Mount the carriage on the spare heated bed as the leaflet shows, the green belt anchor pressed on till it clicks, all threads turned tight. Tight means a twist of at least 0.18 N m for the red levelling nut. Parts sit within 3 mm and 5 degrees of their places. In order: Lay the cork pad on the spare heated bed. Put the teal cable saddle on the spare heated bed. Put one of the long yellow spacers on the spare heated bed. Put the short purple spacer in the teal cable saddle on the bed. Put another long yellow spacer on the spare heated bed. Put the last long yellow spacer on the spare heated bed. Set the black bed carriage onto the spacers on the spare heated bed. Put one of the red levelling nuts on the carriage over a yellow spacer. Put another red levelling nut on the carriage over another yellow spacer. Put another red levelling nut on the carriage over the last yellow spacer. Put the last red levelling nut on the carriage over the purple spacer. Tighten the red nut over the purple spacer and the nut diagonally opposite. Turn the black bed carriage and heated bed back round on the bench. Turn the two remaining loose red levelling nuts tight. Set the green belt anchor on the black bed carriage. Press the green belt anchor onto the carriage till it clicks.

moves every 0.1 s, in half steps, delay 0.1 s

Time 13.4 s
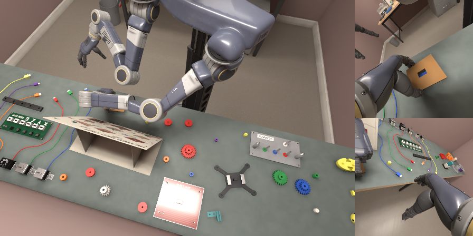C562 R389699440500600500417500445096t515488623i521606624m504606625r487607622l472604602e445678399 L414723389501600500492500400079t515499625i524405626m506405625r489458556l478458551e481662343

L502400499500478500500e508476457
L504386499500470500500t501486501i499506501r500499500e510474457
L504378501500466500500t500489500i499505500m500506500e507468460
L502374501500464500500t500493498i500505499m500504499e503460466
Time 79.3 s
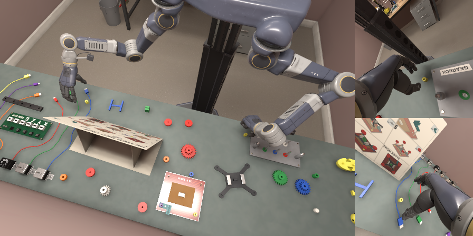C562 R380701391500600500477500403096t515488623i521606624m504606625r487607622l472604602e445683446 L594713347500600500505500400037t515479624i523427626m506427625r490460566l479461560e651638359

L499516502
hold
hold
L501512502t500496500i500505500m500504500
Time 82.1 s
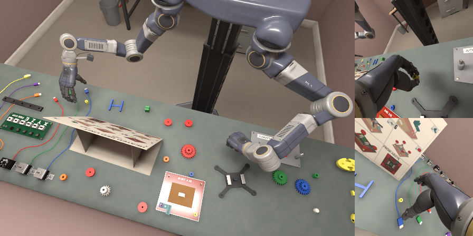C562 R380701391500600500477500403096t515488623i521606624m504606625r487607622l472604602e445683446 L568704320500600500539500408007t515466624i524445626m506443625r490459557l478459552e636640336

L427500426498476499500e435506449
L425500427498476501500e436504455
L427498428498476501500r500498500e433502458
L429498426498476501500e428502461
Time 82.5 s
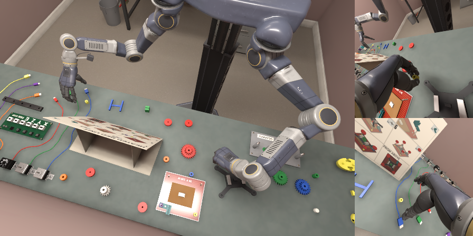C562 R380701391500600500477500403096t515488623i521606624m504606625r487607622l472604602e445684446 L549704301500600501557501418007t515466624i524445626m506443625r490458556l478458551e618641323

L430504429498478499500e421500464
L439516437498478499500e428506474
L450528449498482501500e436514482
L471538469498490501500e455518492
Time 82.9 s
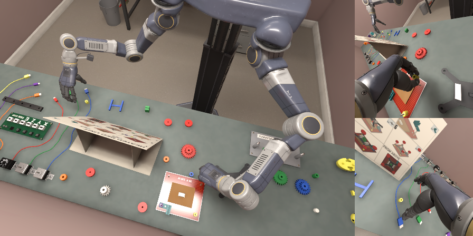C562 R380701391500600500477500403096t515488623i521606624m504606625r487607622l472604602e445683446 L536705288500600501569500428007t515466624i524445626m506443625r490457556l478458551e606642317

L491540489498496501500e474518497
L502526499
hold
L502500501500500500500
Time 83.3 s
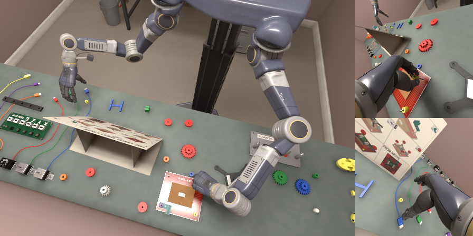C562 R380701391500600500477500403096t515488623i521606624m504606625r487607622l472604602e445683446 L532713283500600500572500431007t515466624i524445626m506443625r490457556l478458551e599645316

hold
hold
L503504505499500504500
L507508506500500508500t500489497
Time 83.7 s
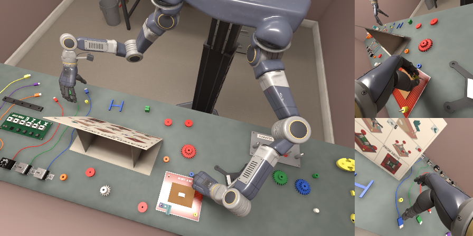C562 R380701391500600500477500403096t515488623i521606624m504606625r487607622l472604602e445683446 L532713283500600500572500431007t515466624i524445626m506443625r490457556l478458551e599645316

L505510504
L504512501
L501518502499500502500
L501524502
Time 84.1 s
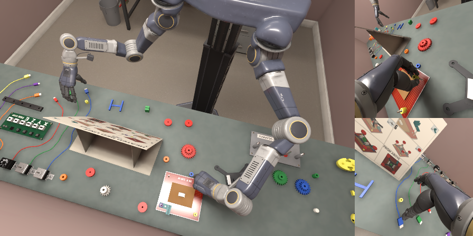C562 R380701392500600500477500403096t515488623i521606624m504606625r487607622l472604602e445683446 L532716284496600500572503431007t514467624i524445626m506443625r490457556l478458551e600647317

L501526502
L501526502
L501522502
L502518501
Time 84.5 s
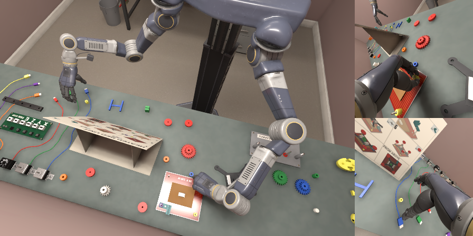C562 R380701391500600500477500403096t515488623i521606624m504606625r487607622l472604602e445683446 L532721284496600500572503431007t514467624i524445626m506443625r490457556l478458551e599651318

L502510501
hold
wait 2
Rr500499500
Ri501500500m501500500r500480501l501492504
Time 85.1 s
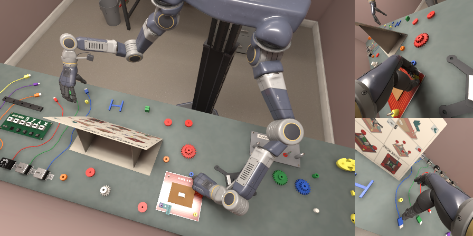C562 R380701391500600500477500403096t515488623i521606624m504606625r487607622l472604602e445683446 L532724284496600500572503431007t514467624i524445626m506443625r490457556l478458551e598652319

Ri502500500m502500500r501448487l503463506
Ri502500500r502439457l507440486
Rr502461448l506449460
Rr502488463l507477456
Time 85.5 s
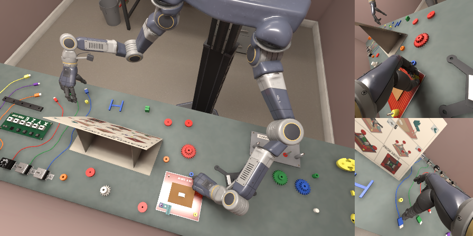C562 R380701391500600500477500403096t515488623i523605624m506606625r489544592l475549598e445683446 L532724284496600500572503431007t514467624i524445626m506443625r490457556l478458551e598652319

Rr501499489l501496476
Rr500500498l500500492
R502502501500502500500t500504501i500493501m500496500r500500497l500501495 Lt501491497i499505498m500504498
R501518502499512502500t500512501i500485501m500488500 Lt500497499i500502499m500501499
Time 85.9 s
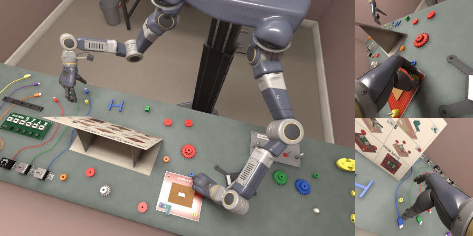C562 R380701391500600500477500403096t515488623i523605624m506606625r490540569l479539563e445683446 L532724284496600500572503431007t514467624i524445626m506443625r490457556l478458551e598652319

R499536502499526502500i501486500m500488500 Lt500501500i500499500m500499500
R499546502500532500500t500513500i501489500m500488500 L501496502t500502500i500498500m500498500
R499548502500530500500t500512500i500488500m500488500 L502492501t500503500i500497500m500497500
R501548502500520500500t500513500i500487500m500488500 L502480501t500504500i500496500m500496500
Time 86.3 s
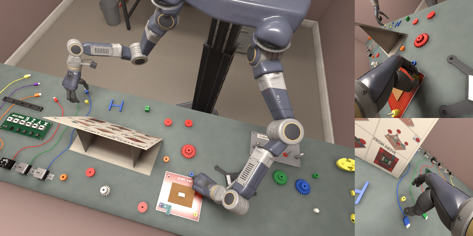C562 R379711392500600500456500410066t515505624i524585625m506589625r490540566l479539560e453689445 L532723284496600500572503431013t514469624i524443626m506440625r490457556l478458551e598652318

R502542501500508500500t500513500i500488500m500488500 L501464502500498500500t501511500i499485500m500488500r500502503l500502504e510480494
R502526501t500511500i500495500m501488500 L503446503500492500500t501518500i500478500m500481500r500501503l500501503e524472496
Rt500503500i500497500m501495500 L510434503501484498500t501523500i500474500m500476500r500502506l501502505e537470500
Rt500502500m500496500 L524436504501474498500t500525500i500475500m500475500r500501503l500500503e556474509
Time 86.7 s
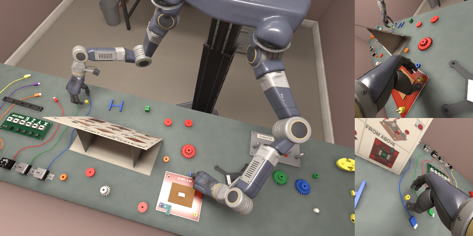C562 R380717392500600500453500412042t515518624i524574625m506575625r490540566l479539560e456690444 L533714284496600500575503434044t515484625i524424626m506424625r490458559l478459554e602648318

Rt500499500m500499500 L538444506501468498500t500523499i499479500m500475500r500500502l500500503e567478519
Rt500505499i500497499m500496499r500501499l500500499 L554460507500466500500r500500502l500500502e573486529
Rt500501500i500499500m500499500r500501500l500499500 L565476506500466500500i500493499e575492537
Rt500505500i500497500m500497500r500500499l500500499 L571486507501464498500r500500502l501500501e571496543
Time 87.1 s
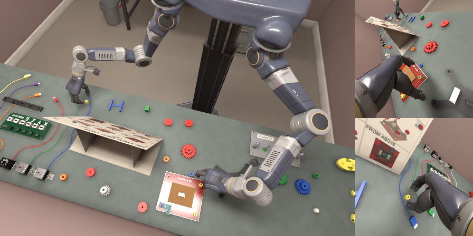C562 R380717392500600500453500412037t515520624i524572625m507572625r490540566l479539559e456691444 L542704285497600499589502454096t515510624i523399626m506396626r490459563l478460558e617643322

Rt500500501i500501500m500501500r500500501l500500501 L570492509502464499500r500500502l501500501e568496548
Ri500501500m500501500 L570496509502466499500e563494551
Rt500499500 L571496507501466498500l500501501
L571494507501466498500r500501501
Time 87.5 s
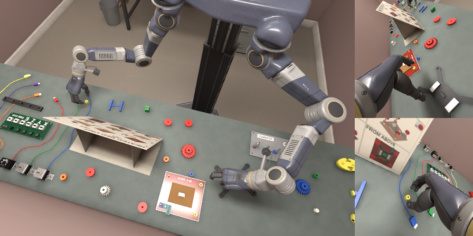C562 R380717392500600500453500412037t515521625i524572625m507572625r490540566l479539560e456691444 L559702286499600499599501483096t515511624i524397625m506395625r490459565l479461559e635642336

Rl500500499 L568494509501466498500
L562496507501470498500
L550496506502476501500e529488537
L528498504500486500500e516488519
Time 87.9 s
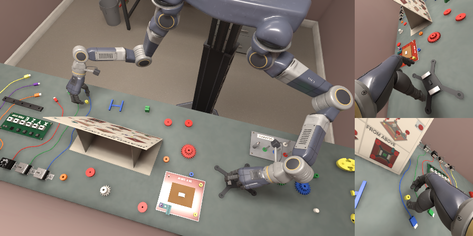C562 R380717392500600500453500412036t515521624i524572625m507572625r490540566l478539559e456691444 L572702288500600500600500504096t515511624i524397625m506395625r490460566l478461559e643641346

Le503500505
hold
hold
hold
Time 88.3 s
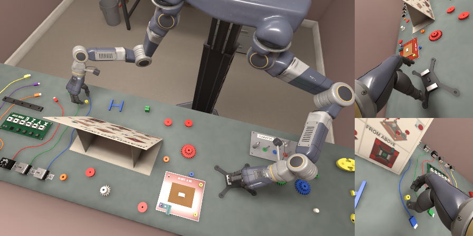C562 R380717391500600500453500412036t515521624i524572625m507572625r490540566l478539559e456690444 L574701288500600500600500508096t515511624i524397625m506395625r490460566l478461559e645640349

hold
R499498504
R499500504
hold
R499500502500502500500
hold
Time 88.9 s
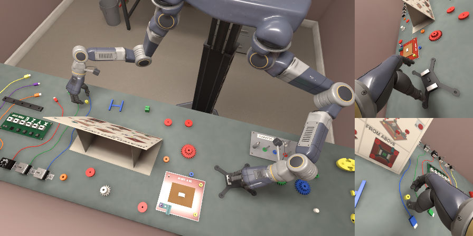C562 R379717392500600500453500412036t515521624i524572625m507572625r490540566l478539559e456690444 L574701288500600500600500508096t515511624i524397625m506395625r490460566l478461559e645640349

hold
R502512501t500505500i500496500m500495500
R502526501
R501530502t500505500i500496500m500495500
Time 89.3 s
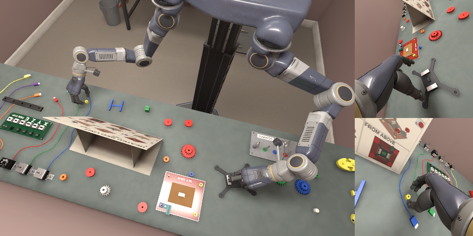C562 R379719392500600500452500412032t515524624i524570625m506570625r490540566l478539559e456691444 L574701288500600500600500508096t515511624i524397625m506395625r490460566l478461559e645640349

R499526502t500504500i500496500m500495500
R501520502t500504500i500496500m500495500
R501514502t500504500i500496500m500495500
Rt500504500i500496500m500495500
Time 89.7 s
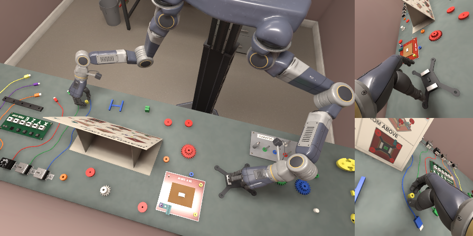C562 R379725392500600500453500412021t516529624i524565625m506563625r490540566l478539559e458691444 L574701288500600500600500508096t515511624i524397625m506395625r490460566l478461559e645640348

R499502502t499504500i500496500m500495500
Rt499504500i500495500m500495500
Rt500505500i500495500m500495500
Rt500499500i500495500m500500499
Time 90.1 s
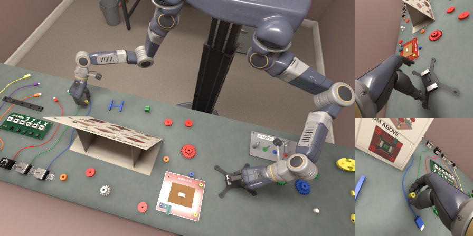C562 R379725392500600500452500412011t515533625i524559625m507558626r490540566l478539559e458692444 L574701288500600500600500508096t515511624i524397625m506395625r490460566l478461559e645640348

Ri500495500m500501499
Rt500500499i500495500
Rt500506499i499499500m500498500r500500499
Rt501511498i499499499m499496499r500500498l501500499
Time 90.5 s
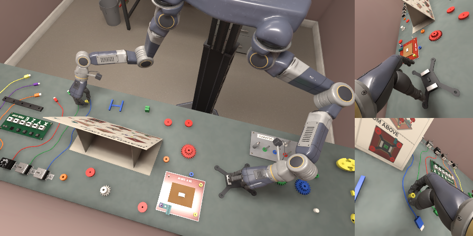C562 R379725392500600500453500412011t515531625i524555626m507559625r490540566l478539559e458692444 L574701288500600500600500508096t515511624i524397625m506395625r490460566l478461559e645640348

Rt501508498r500500497l501500497
R502496501t501508498i499497498m500496498r500500497
R502476501t501508498i499495498m500495498r500500497l500500497
R499450502r500500497
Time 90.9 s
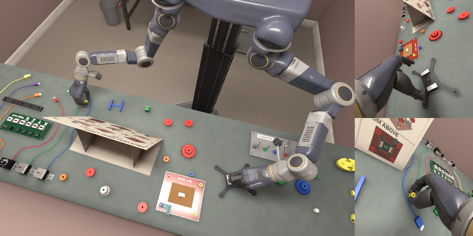C562 R380725392500600500453500412009t515534624i524556625m506558625r490540563l479539557e458692444 L574701288500600500600500508096t515511624i524397625m506395625r490460566l478461559e645640348

R499424502i499496499r500500497l500501498
R501406502r500500497l501501498e464480509
R501390502
R501384502t500509497r499501498l500501498
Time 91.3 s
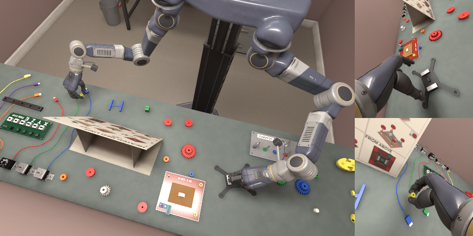C562 R379703392500600500452500412008t515534625i524556625m506558625r491540559l479540553e451687445 L574701288500600500600500508096t515511624i524397625m506395625r490460566l478461559e645640349

R500382500t500510497m500495498r499501498
R500382500t500511497i499495498m500494498l500501498
R501382502t500508498i499496499m500495498r500501498l500501499
R501380502
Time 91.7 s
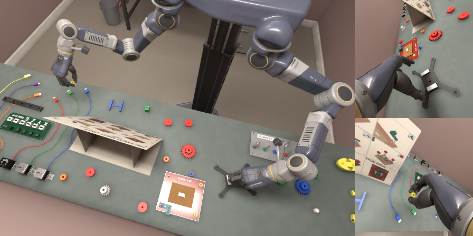C562 R379681392500600500452500412008t515534624i524556625m506558626r490541557l479541552e442680444 L574701288500600500600500508096t515511624i524397625m506395625r490460566l478461559e645640348

R504380501r500502499e441432496
R507384496
R521398483e456434494
R540414468e464438509
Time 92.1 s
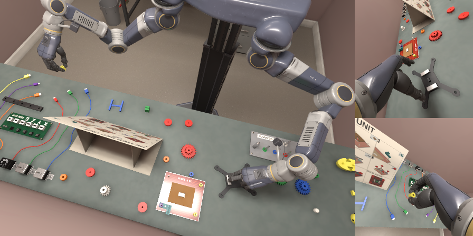C562 R382652390500600500452500412008t515534625i523556626m506558626r490543556l478542551e427662443 L574701288500600500600500508096t515511624i524397625m506395625r490460566l478461559e645640349

R561440451e473446522
R578466436e481456524
R586486428e484458520
R589498425t501510497i499496498m500494497e486462505
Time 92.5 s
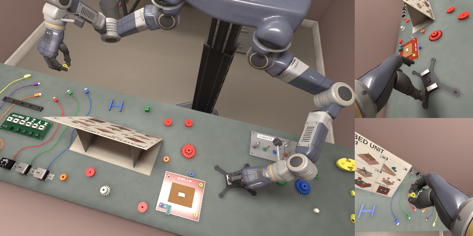C562 R395644378500600500452500412008t515534625i523556626m506558626r490543556l478542551e422654446 L574701288500600500600500508096t515511624i524397625m506395625r490460566l478461559e645640349

R592502424t501511497i499495498e489476474
R592500424m499493497e492488448
R590498423t501512496e490474447
R590498423e488458445
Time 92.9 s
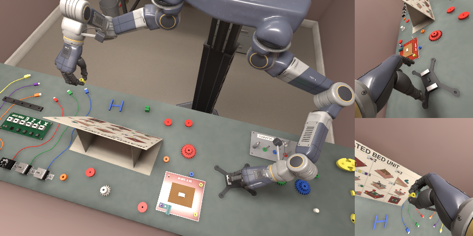C562 R415644361500600500452500412008t515534625i523555625m506558625r490543556l478542551e420647441 L574701288500600500600500508096t515511624i524397625m506395625r490460566l478461559e645640349

R591500426t501510497i499496498m500494497e495466430
R591500426t500507498i500497499m500495498e505476416
R589498425e512476410
R589498425e520476406
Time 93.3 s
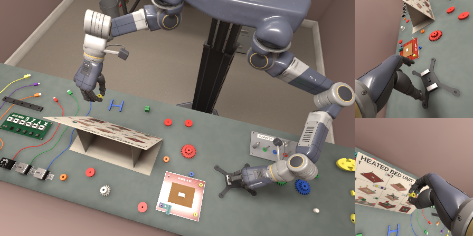C562 R437644342500600500452500412008t515534624i524556625m506558625r490543556l478542551e420638421 L574701288500600500600500508096t515511624i524397625m506395625r490460566l478461559e645640349

R589500427e529476404
R589500427e533472410
R589498427
R589498427
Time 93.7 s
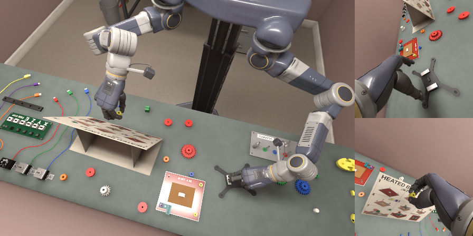C562 R455644327500600500452500412008t515534624i524556625m506558625r490543556l478542551e425634406 L574702288500600500600500508096t515511624i524397625m506395625r490460566l478461559e645640349

R589498427
R589500425e566476419
R589500425e570474426
R586502428e574478433
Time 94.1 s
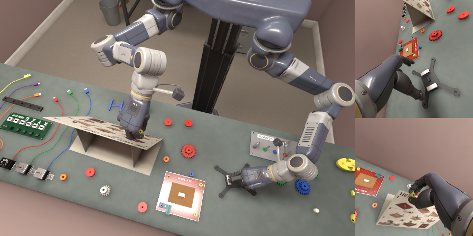C562 R475644310500600501452500412008t515534624i524556625m506558625r490543556l478542551e438628387 L574702288500600500600500508096t515511624i524397625m506395625r490460566l478461559e645640349

R581516433t500509497i499496498m500494497e574490444
R573534439t500510497m500493497e571506453
R554562455t500511497e552528471
R532590474e530554488
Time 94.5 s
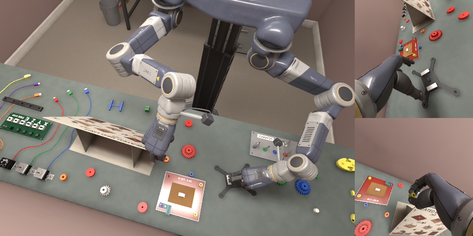C562 R493649295500600501452500412008t515534624i524555625m506558625r490543556l478542551e454626374 L574702288500600500600500508096t515511624i524397625m506395625r490460566l478461559e645640349

R513608489e510566503
R502616499t500509497i499497499m500494497e499564510
R497616503t500507498m500495497e496562515
R499616504e500560516
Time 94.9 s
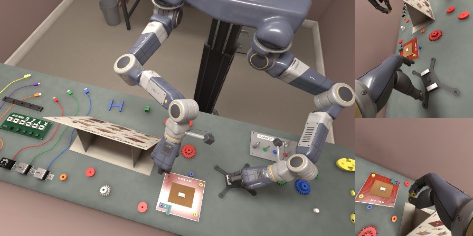C562 R496677292500600500452500412008t515534624i524555625m506558625r490543556l478542551e457642374 L574702288500600500600500508096t515511624i524397625m506395625r490460566l478461559e645640349

R499616504t500508498i499498499m500495498e504556516
R499614504e508552515
R499602504e511546513
R499586504t500510497i499496499m500494497e514538510
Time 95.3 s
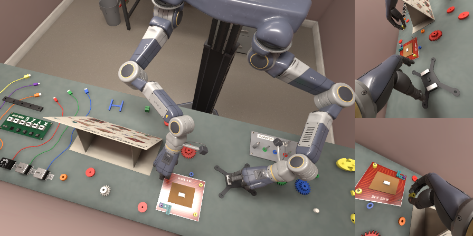C562 R496699292500600500452500412008t515534625i523556625m506558625r490543556l478542551e458651377 L574701288500600500600500508096t515511624i524397625m506395625r490460566l478461559e645640349

R499566504t500508498i499497500e510526507
R499546504m500494498
R499524502
R499506502m499495498
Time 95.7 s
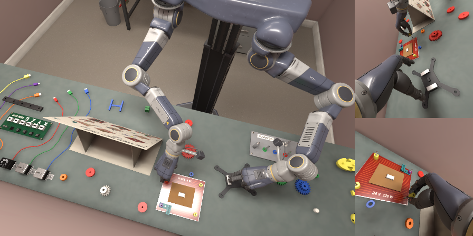C562 R496713292500600500452500412009t515533625i523556626m507558625r490543556l478542551e460657379 L574702288500600500600500508096t515511624i524397625m506395625r490460566l478461559e645640349

hold
hold
hold
hold
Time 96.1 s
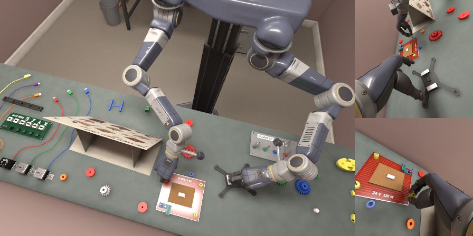C562 R496713292500600500452500412008t515533625i523556626m506558625r490543556l478542551e460658379 L574702288500600500600500508096t515511624i524397625m506395625r490460566l478461559e645640349

R497498503
hold
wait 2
R501502502
R504506501502500501500
